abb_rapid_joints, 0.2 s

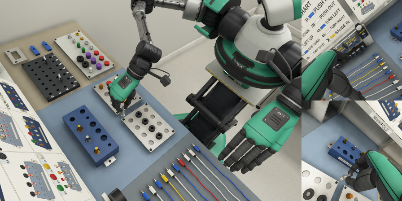R joints 98 53 -88 110 59 -73 62, 554 -159 111, 0 0 -100, 100 1 0, 0, tips 16 36 124, 16 57 125, 6 44 66, -10 41 59, -21 41 53. L joints 104 55 -61 116 76 -100 55, 475 182 296, 0 0 -100, -100 0 0, 96, tips 15 12 123, 21 -106 124, 4 -106 125, -13 -107 122, -28 -104 102. Torso joints 235. Base. Camera 815 157 727, -47 -37 -80, -74 66 13
T_ROB_R: MoveAbsJ [98.0,52.7,-88.1,110.3,58.9,-72.8,61.6], vmax, fine, tool0;
T_ROB_R: g_MoveTo 0.0;
T_ROB_R: Set_thumb [15.6,36.4,123.9];
T_ROB_R: Set_index [16.1,57.4,125.2];
T_ROB_R: Set_middle [6.3,44.3,66.4];
T_ROB_R: Set_ring [-9.8,41.0,58.8];
T_ROB_R: Set_little [-21.5,40.5,53.3];
T_ROB_L: MoveAbsJ [103.8,55.2,-60.9,116.2,75.7,-100.1,55.3], vmax, fine, tool0;
T_ROB_L: g_MoveTo 96.0;
T_ROB_L: Set_thumb [15.1,12.0,123.1];
T_ROB_L: Set_index [21.1,-105.7,124.2];
T_ROB_L: Set_middle [4.0,-106.2,125.3];
T_ROB_L: Set_ring [-12.5,-106.9,121.5];
T_ROB_L: Set_little [-28.1,-104.4,102.2];
Set_torso [235.0];
Set_base [0.0,0.0,0.0];

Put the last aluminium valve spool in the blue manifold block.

T_ROB_R: MoveAbsJ [98.2,51.0,-87.5,99.2,62.1,-68.8,52.7], vmax, fine, tool0;
T_ROB_R: Set_thumb [15.9,42.0,122.3];
T_ROB_R: Set_index [16.5,52.8,123.6];
T_ROB_R: Set_middle [6.2,44.1,66.2];
T_ROB_R: Set_ring [-9.9,41.0,58.4];
T_ROB_R: Set_little [-20.9,39.9,53.8];
T_ROB_L: MoveAbsJ [103.7,55.3,-60.9,116.2,75.7,-100.0,55.3], vmax, fine, tool0;
Set_base [-0.1,0.0,0.0];
